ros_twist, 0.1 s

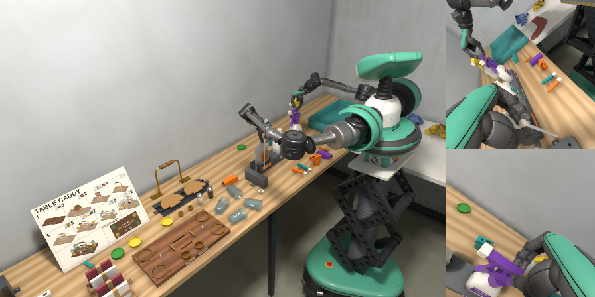R 540 -106 275, 0 0 -100, 100 -4 0, 9, tips 15 35 124, 23 59 125, 7 59 125, -10 43 56, -22 42 51. L 436 315 279, 0 0 -100, 0 100 0, 6, tips 15 -33 124, 24 -54 125, 6 -55 125, -10 -43 56, -22 -42 51. Base. Camera -483 1370 1100, 65 -55 -52, -68 -73 -7

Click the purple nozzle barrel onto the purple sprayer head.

right_twist: {linear: {x: 0.000, y: 0.000, z: 0.000}, angular: {x: 0.00, y: 0.00, z: 0.00}}
right_gripper: {position: 0.000}
right_thumb: {thumb_x: 0.000, thumb_y: 0.000, thumb_z: 0.000}
right_index: {index_x: 0.000, index_y: 0.000, index_z: 0.000}
right_middle: {middle_x: 0.000, middle_y: 0.000, middle_z: 0.000}
right_ring: {ring_x: 0.000, ring_y: 0.000, ring_z: 0.000}
right_little: {little_x: 0.000, little_y: 0.000, little_z: 0.000}
left_twist: {linear: {x: 0.090, y: -0.195, z: 0.094}, angular: {x: 0.00, y: 0.00, z: 0.00}}
left_gripper: {position: 0.000}
left_thumb: {thumb_x: 0.000, thumb_y: 0.000, thumb_z: 0.000}
left_index: {index_x: 0.000, index_y: 0.000, index_z: 0.000}
left_middle: {middle_x: 0.000, middle_y: 0.000, middle_z: 0.000}
left_ring: {ring_x: 0.000, ring_y: 0.000, ring_z: 0.000}
left_little: {little_x: 0.000, little_y: 0.000, little_z: 0.000}
cmd_vel: {linear: {x: 0.000, y: 0.000}, angular: {z: 0.00}}
